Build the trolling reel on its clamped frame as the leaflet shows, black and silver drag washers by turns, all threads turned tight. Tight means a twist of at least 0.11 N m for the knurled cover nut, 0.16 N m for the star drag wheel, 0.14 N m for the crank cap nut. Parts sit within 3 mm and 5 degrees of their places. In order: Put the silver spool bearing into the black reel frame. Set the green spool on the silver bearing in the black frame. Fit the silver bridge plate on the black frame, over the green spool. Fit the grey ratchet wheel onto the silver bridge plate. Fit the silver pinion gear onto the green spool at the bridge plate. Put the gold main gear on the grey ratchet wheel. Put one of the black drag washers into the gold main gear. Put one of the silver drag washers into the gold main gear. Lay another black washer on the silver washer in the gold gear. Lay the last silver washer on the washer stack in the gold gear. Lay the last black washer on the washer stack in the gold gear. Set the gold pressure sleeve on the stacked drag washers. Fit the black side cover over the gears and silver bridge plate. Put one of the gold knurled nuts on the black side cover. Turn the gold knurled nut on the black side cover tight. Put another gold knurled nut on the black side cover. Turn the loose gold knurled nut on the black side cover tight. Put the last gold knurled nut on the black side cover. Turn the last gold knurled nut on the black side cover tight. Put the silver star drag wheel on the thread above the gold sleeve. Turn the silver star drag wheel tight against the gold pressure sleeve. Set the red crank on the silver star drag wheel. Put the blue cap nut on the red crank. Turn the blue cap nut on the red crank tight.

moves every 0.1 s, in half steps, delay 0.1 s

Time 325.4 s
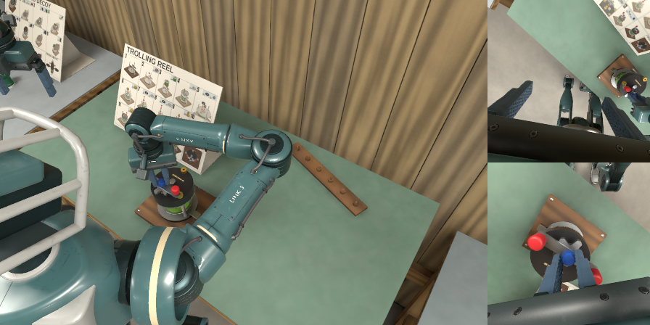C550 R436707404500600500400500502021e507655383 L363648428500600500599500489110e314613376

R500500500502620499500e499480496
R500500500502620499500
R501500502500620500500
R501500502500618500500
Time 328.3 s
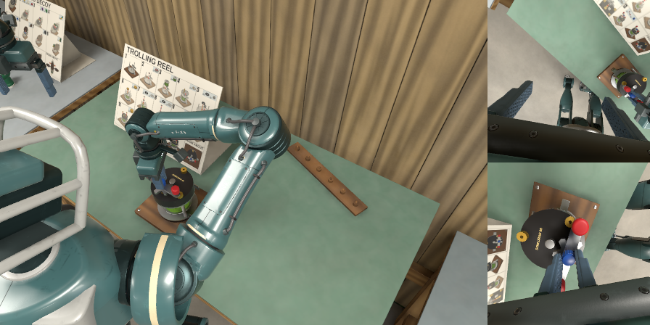C550 R436708404500600500491500400021e503635378 L363648428500600500599500489110e314613376

R503500501499406498508
R501502502500386500500
R500502500498384501500
R500500500498382501500e506518504
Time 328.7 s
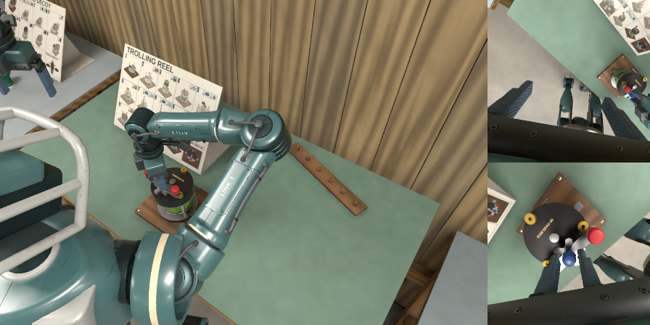C550 R436708404500600500553500415029e505640379 L363648428500600500599500489110e314613376

R500500500500386500500
R500500500501386502500
R500500500500386500500
R500500500500382500500
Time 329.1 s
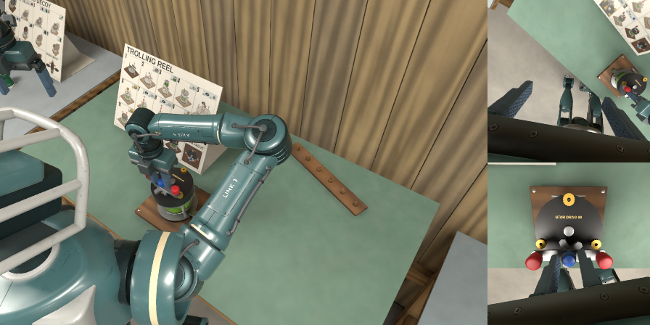C550 R436708404500600500598500482029e506644380 L363648428500600500599500489110e314613376

R500500500500382500500e501514504
R500500500498384501500
R500500500498384501500
R500502500500386500500
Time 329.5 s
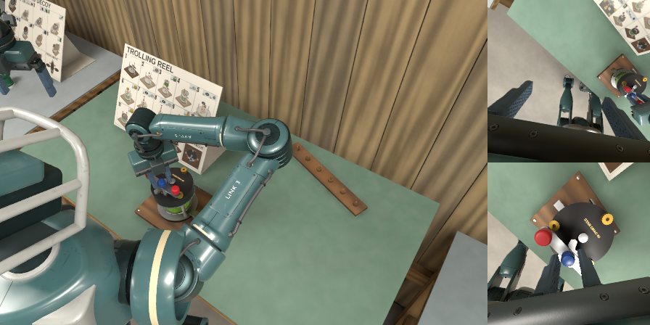C550 R436708404500600500578500562029e507648381 L363648428500600500599500489110e314613376

R500500500500386500500e501514504
R500500500500384500500
R500500500500382500500
R500500500498384501500e501510502
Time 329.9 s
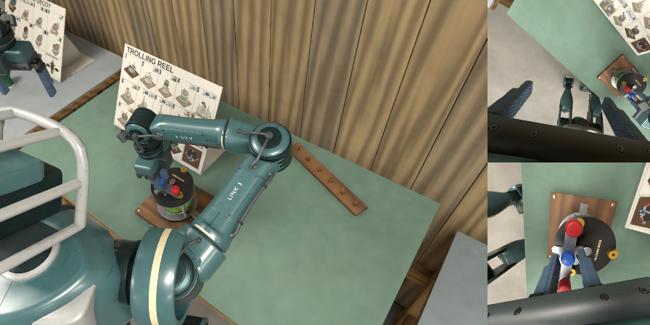C550 R436708404500600500506500600029e507651382 L363648428500600500599500489110e314613376

R500500500498384501500
R500500500500384500500
R500500500500384500500
R500500500500384500500
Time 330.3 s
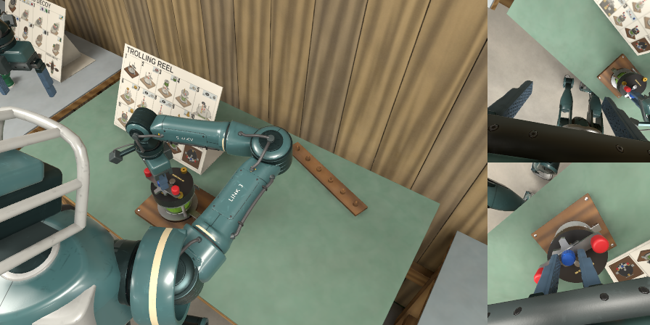C550 R436708404500600500430500571029e507654382 L363648428500600500599500489110e314613376

R500502500500384500500e499510503
R500500500500384500500
R500500500500384500500
R500500500498384501500
